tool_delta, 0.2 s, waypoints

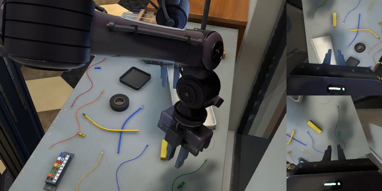R 77 597 378, -15 98 -15, 69 0 -72, 19. L 75 537 577, 4 100 0, -97 4 24, 18. Base. Camera 699, 0 71 70, 100 0 0

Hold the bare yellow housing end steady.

R507508510501500500500 L515522519501500533500 B500500500
